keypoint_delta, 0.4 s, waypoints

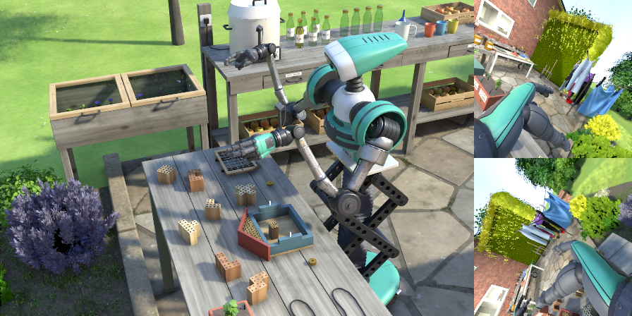R -15 765 2065, -10 -10 -99, -98 15 9, 96, tips 15 -12 123, 24 105 124, 6 106 125, -10 40 66, -21 39 59. L -41 862 1490, -95 28 12, 20 26 95, 96, tips 15 12 123, 24 -105 124, 6 -106 125, -10 -40 66, -21 -39 59. Base. Camera 1263, -2 52 86, 100 4 0

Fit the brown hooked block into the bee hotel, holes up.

R500500500t500500500i499500500m500500500r500500500l500500500 L464597456506558447562584437t500500500i499500500r500500500l500500500 B500500500
